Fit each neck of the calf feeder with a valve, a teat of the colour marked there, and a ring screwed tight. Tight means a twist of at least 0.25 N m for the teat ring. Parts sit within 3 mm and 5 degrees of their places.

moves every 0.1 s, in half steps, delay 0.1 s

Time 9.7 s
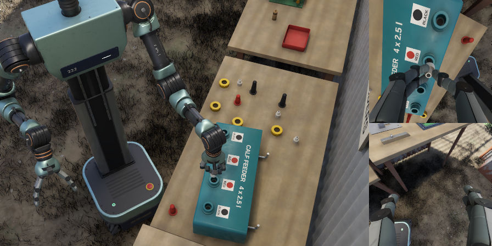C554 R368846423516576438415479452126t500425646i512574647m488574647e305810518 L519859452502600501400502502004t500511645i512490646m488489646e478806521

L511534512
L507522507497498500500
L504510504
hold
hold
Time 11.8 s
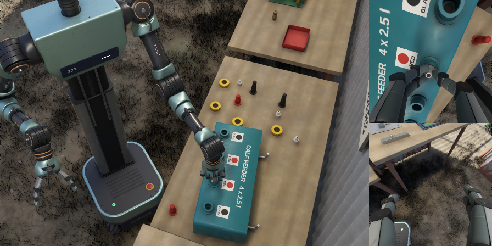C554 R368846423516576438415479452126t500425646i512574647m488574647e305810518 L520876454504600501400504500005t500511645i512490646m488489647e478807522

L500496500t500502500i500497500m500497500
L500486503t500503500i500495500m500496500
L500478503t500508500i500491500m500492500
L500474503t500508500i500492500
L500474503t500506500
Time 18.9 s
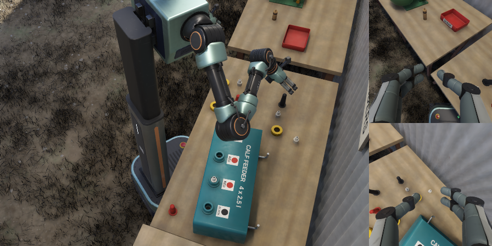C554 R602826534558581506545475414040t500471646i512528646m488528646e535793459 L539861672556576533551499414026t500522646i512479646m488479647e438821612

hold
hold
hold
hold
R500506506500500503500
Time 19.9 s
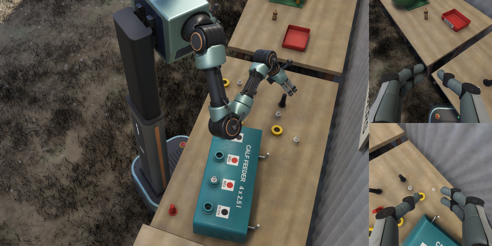C554 R603835538552585506545479413040t500471646i512528646m488528646e528807473 L539861672555576533552500414026t500522646i512479646m488479647e438821612

R509596540500508524500
R511598539500506524500
R509598540500508524500
R509598537500508524500
R509598537500508524500
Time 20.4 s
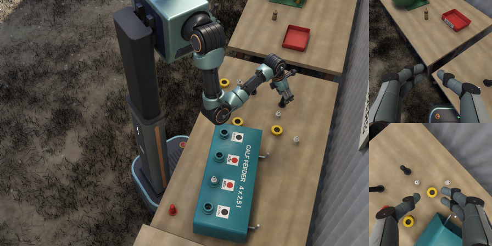C554 R606862549531595503542489410040t500471646i512528646m488528646e523821502 L539861672555576533552499414026t500522646i512479646m488479647e438821612

R509596537500508524500
R511590536499508523500
R510586532499508520500
R507578529499508517500
R504562523499506514500
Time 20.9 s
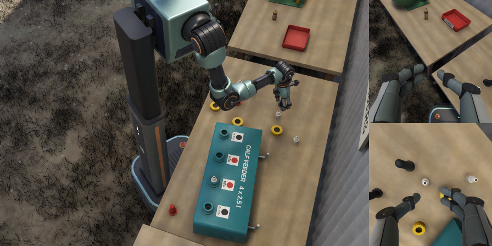C554 R609889559509600501537497407040t500471646i512528646m488528646e534821520 L539861672555576533552499414026t500522646i512479646m488479647e438821612

R503544516499504511500
R501528510500502508500
hold
hold
R499498499
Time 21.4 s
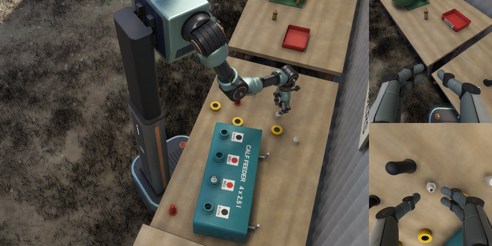C554 R610900563500600500534500406040t500471646i512528646m488528646e543817527 L539861672555576533552499414026t500522646i512479646m488479647e438821612

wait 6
R499498499
hold
hold
R499508499t500504500i500496500m500496500
R499520499t500505500i500495500m500495500
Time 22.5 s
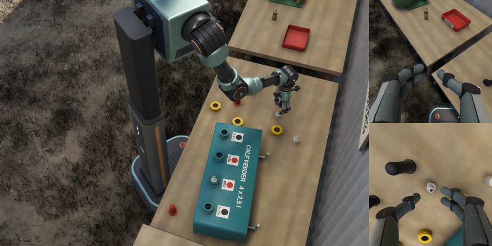C554 R610900563500600500534500406040t500471646i512528646m488528646e543817527 L539861672555576533552499414026t500522646i512479646m488479647e438821612

R499528499t500505500
R499532499t500505500i500495500m500495500
R500526500t500505500i500495500m500495500
R500518500t500505500i500495500m500495500
R497508500t500505500i500495500m500495500
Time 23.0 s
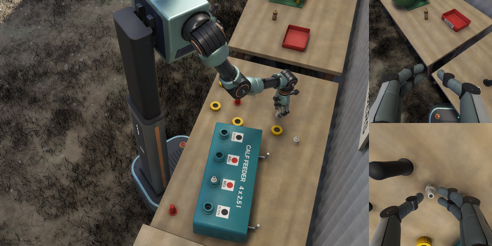C554 R610907563500600500534500406026t500478646i512521646m488521646e546816530 L539861672555576533552499414026t500522646i512479646m488479647e438821612

Rt500505500i500495500m500495500
Rt500505500i500495500m500495500
R499498499t500505500i500495500m500495500
Rt500505500i500495500m500495500
Rt500505500i500495500m500495500
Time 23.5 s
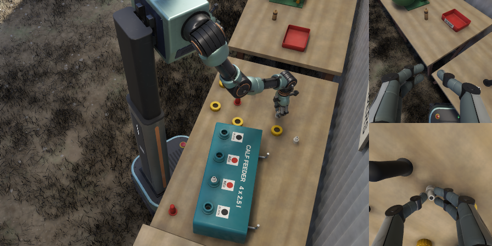C554 R610909563500600500534500406011t500486646i512514647m488514647e546815530 L539861672555576533552499414026t500522646i512479646m488479647e438821612

Rt500501500i500495500m500495500
Rt500503499i500498499m500498499
Rt500507497i500496498m500496498
Rt500511495i500494497m500494497
R499496499t500511495i500493497m500493497
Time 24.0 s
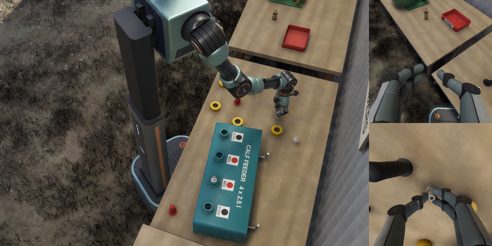C554 R610909563500600500534500406006t500488646i512511647m488511647e546815530 L539861672555576533552499414026t500522646i512479646m488479647e438821612

R499484499t500511495i500492497m500492497
R496470498
R485458492501498499500
R473448481501494499500
R454448469500492500500
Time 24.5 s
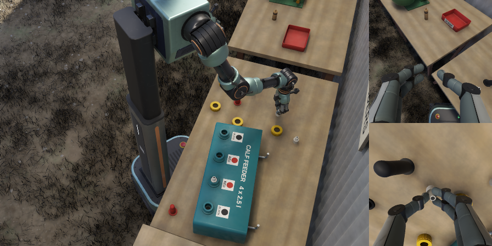C554 R609903563500600500534500406004t500490645i512511646m488511646e542817527 L539861672555576533552499414026t500522646i512479646m488479647e438821612

R438452461500492500500
R427452455500490500500
R425448452500490500500
R421448450501490501500
R418448450501490501500
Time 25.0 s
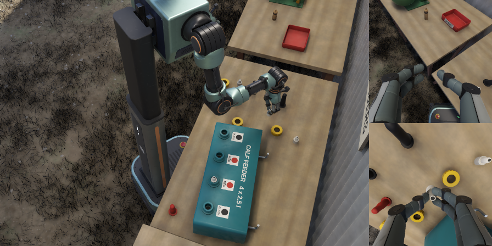C554 R593889552501600500542500409004t500490645i512511646m488511646e524822511 L539861672555576533552499414026t500522646i512479646m488479647e438821612

R419446449499488501500
R419446449499488501500
R421448450501490501500
R419448449501492501500
R419450449500492500500
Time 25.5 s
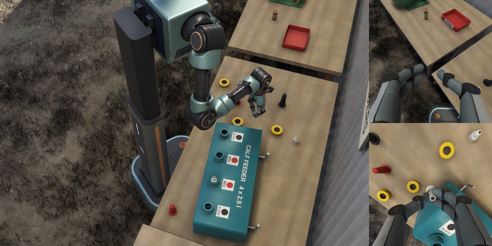C554 R571875538501600501551500414004t500490645i512511646m488511646e507817490 L539861672555576533552499414026t500522646i512479646m488479647e438821612

R418454447500492500500
R415462444500490500500
R413474444500486500500
R418496450501488501500
R423512453501490501500
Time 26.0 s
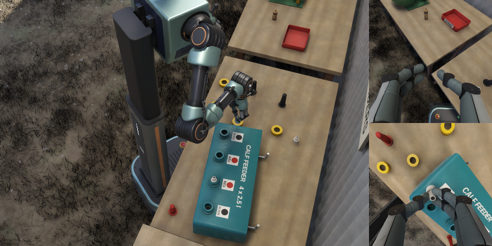C554 R549864523502600501559500419003t500490645i512511646m488511646e498797461 L539861672555576533552499414026t500522646i512479646m488479647e438821613

R441516464
R464512478499496501500
R482506489
hold
hold
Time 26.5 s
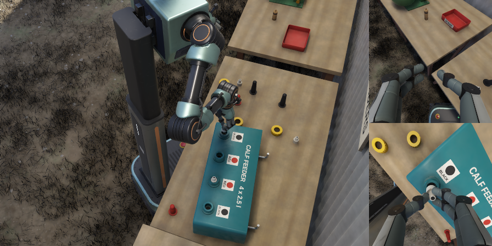C554 R535867515501600501564501423003t500490645i512511646m488511646e493783452 L539861672555576533552499414026t500522646i512479646m488479647e438821612

R500500500
Rt500509496m500491496
hold
hold
R499500501
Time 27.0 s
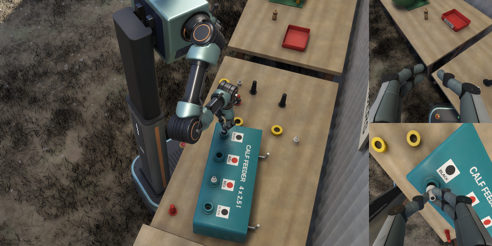C554 R535867515500600501564501423003t500490645i512511646m488510646e492783452 L539861672555576533552499414026t500522646i512479646m488479647e438821612

hold
hold
hold
R501502501497500497500
R501506504496500496500
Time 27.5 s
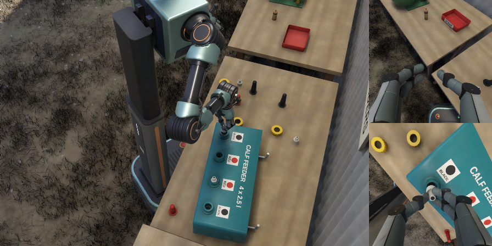C554 R535867515500600501564501423003t500490645i512511646m488510646e492783452 L539861672555576533552499414026t500522646i512479646m488479647e438821612

R500510503496500496500
R500514503496500496500
R500518503
R499524501
R500526500
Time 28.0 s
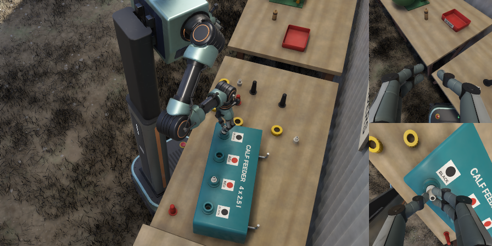C554 R535871515504600498564496423003t500490645i512511646m488510646e482789461 L539861672555576533552499414026t500522646i512479646m488479647e438821612

R500526500
R500516500
hold
hold
hold
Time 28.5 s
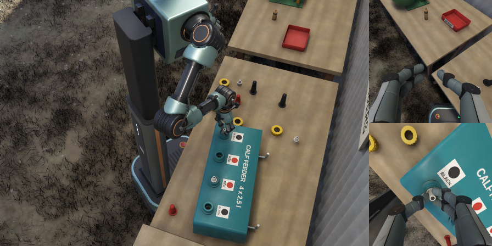C554 R535876515504600498564496423003t500490645i512511646m488510646e480791464 L539861672555576533552499414026t500522646i512479646m488479647e438821612

Rt500505498i500496498m500496498
R500498500500502500500t500501500i500499500m500499500
Rt500499500i500502500m500501500
Rt500497500i500503500m500503500
R499488501t500496500i500504500m500504500
R499478501t500491500i500508500m500508500
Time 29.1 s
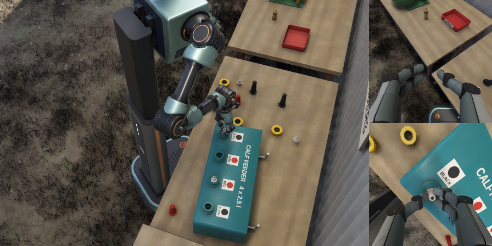C554 R536876515504600498563496422009t500487645i512513647m488513646e480791464 L539861672555576533552499414026t500522646i512479646m488479647e438821612

R500474500t500492500i500508500m500508500
R500476500t500494500i500505500
R500486500
hold
R499498501
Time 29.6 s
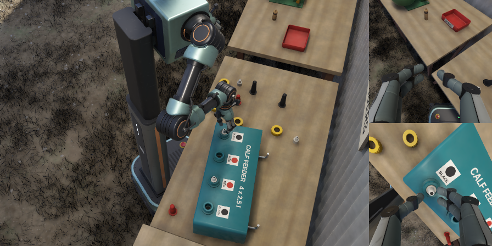C554 R536871515504600498563496422025t500478646i512521647m488521646e482789461 L539861672555576533552499414026t500522646i512479646m488479647e438821612

hold
R501498501t500496500i500504500m500504500
R515496502500504500500t500493500i500507500m500507500
R532492503500508500500i500507500
R559486506501512501500t500496500
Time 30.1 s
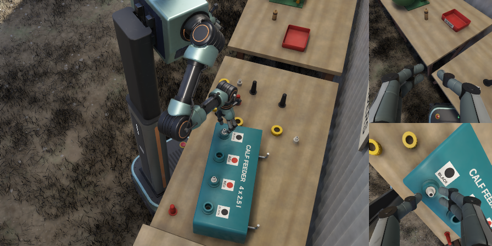C554 R538870516504600498561496421035t500474646i512525647m488526646e484789460 L538861672556576533552499414026t500522646i512479646m488479647e438821612

R580482509501516501500
R596486511501518501500
R601492511501520501500
R600502510500522500500
R599512511500522500500
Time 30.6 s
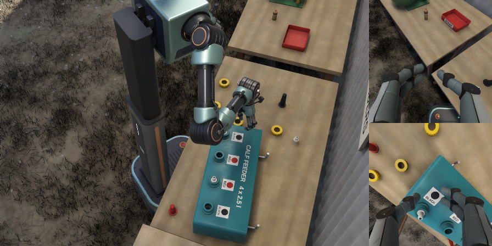C554 R562867518502600499548498412040t500471646i512528647m488528646e511793456 L539861672555576533552500414026t500522646i512479646m488479647e438821612

R593524511501520501500
R592534509501520499500
R590542508501520499500
R589548506500520500500
R586550506500520500500
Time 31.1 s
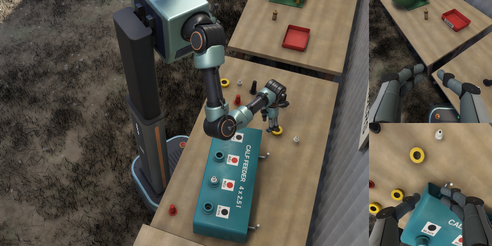C554 R588877521501600499529499404040t500471646i512528647m488528646e525806470 L539861672555576533552499414026t500522646i512479646m488479647e438821612

R586552506501520499500
R583550506501520499500
R582550505499520499500
R578546503499518499500
R569542503500516500500
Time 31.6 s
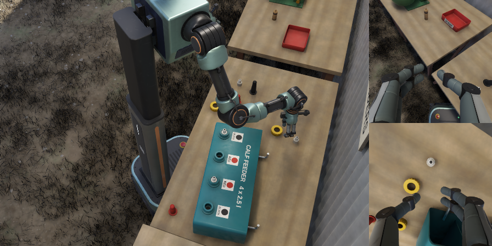C554 R612891523500600500511500401040t500471646i512528647m488528646e539814490 L539861672555576533552499414026t500522646i512479646m488479647e438821612

R558536505500514500500
R548528503499512499500
R533520500500508497500
R518510500500504497500
R507504499
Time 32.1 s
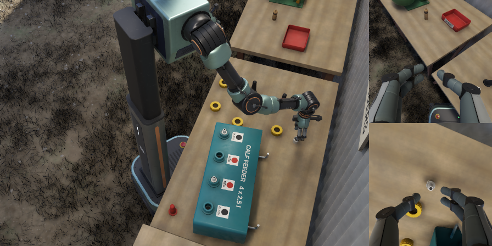C554 R626900523500600500500500400040t500471646i512528647m488528646e554811504 L539861672555576533552499414026t500522646i512479646m488479647e438821612

hold
hold
hold
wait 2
R496496501
hold
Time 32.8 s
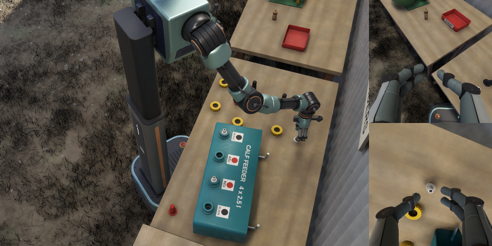C554 R626900523500600500500500400040t500471646i512528647m488528646e555811505 L539861672555576533552499414026t500522646i512479646m488479647e438821612

hold
hold
R499508499500502500500t500505500i500495500m500495500
R500520500
R499528501t500505500i500495500
R499532501t500505500i500495500m500495500
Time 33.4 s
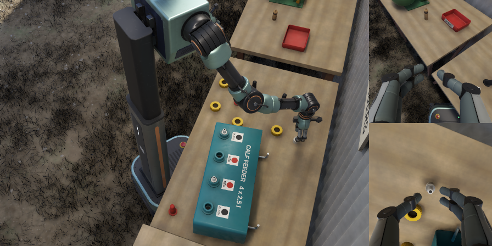C554 R626902523500600500499500400033t500474646i512525647m488525646e556811507 L539861672555576533552499414026t500522646i512479646m488479647e438821612

R497528500t500505500i500495500
R497516500t500505500i500495500m500495500
R497506500t500505500i500495500m500495500
R497500500500500500500t500505500i500495500m500495500
Rt500505500i500495500m500495500
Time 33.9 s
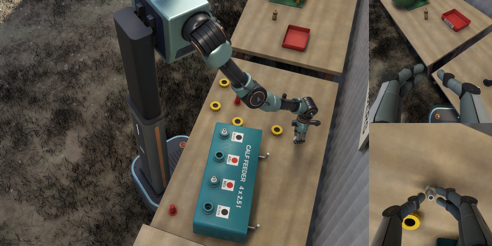C554 R626909523500600500499500400019t500482646i512518647m488518646e559809511 L539861672555576533552499414026t500522646i512479646m488479647e438821612

Rt500505500i500495500m500495500
Rt500505500i500495500m500495500
Rt500505500i500494500m500495500
Rt500501500i500499500m500495500
Rt500503499i500497499m500499500
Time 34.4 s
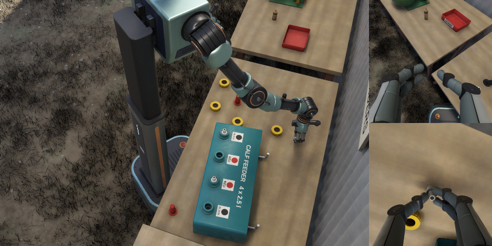C554 R626909524500600500499500400007t500488646i512512647m488512647e559809511 L539861672555576533552499414026t500522646i512479646m488479647e438821612

Rt500507497i500494497m500497498
Rt500511495i500492496m500494497
Rt500509496i500493497m500495497
R500488500i500494498m500495498
R499474501t500507497
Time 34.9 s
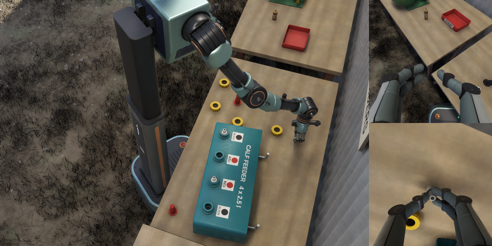C554 R626909523500600500499500400004t500490645i512511646m488511646e559809511 L539861672555576533552499414026t500522646i512479646m488479647e438821612

R500450508500496500500
R500430521500492500500
R503418540500490500500
R505410557500488500500t500509496i500492497m500494497
R506410567501486499500t500510496m500493498
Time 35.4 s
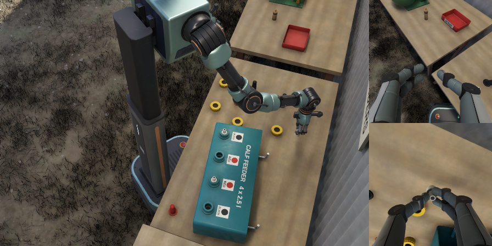C554 R627895528500600500504500400004t500490645i512511647m488511646e554811506 L539861672555576533552499414026t500522646i512479646m488479647e438821612

R506410567501486499500m500493497
R506412564500488500500i500491496
R508412563500488500500
R506414561500488500500t500508496i500493497m500494498
R505420557501488501500t500507497i500494498m500496499
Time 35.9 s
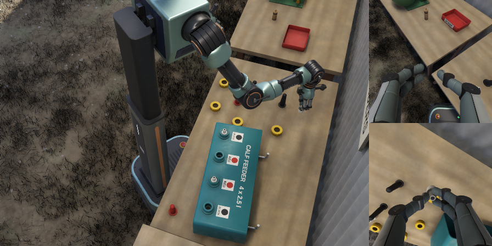C554 R629871546501600500516500401003t500490645i512511646m488510646e556811513 L539861672555576533552499414026t500522646i512479646m488479647e438821612

R503438543501490501500
R501460526m500495498
R498480513500498500500
hold
hold
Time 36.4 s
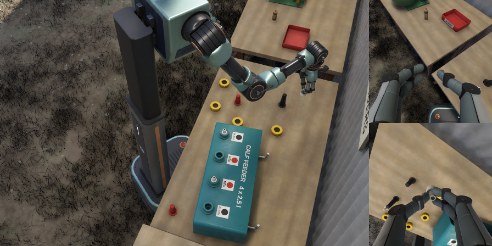C554 R630857556500600501523501403004t500490645i512511647m488511646e559809520 L539861672555576533552499414026t500522646i512479646m488479647e438821612

hold
hold
hold
B499500498
B497500491
R499498499 B493500481
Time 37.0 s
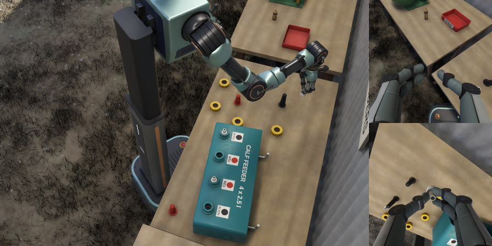C554 R630857556500600501523501403004t500490645i512511647m488511646e559809520 L539861672555576533552499414026t500522646i512479646m488479647e438821612

B489500470
B485500460
B482500453
B478501444
B476501436
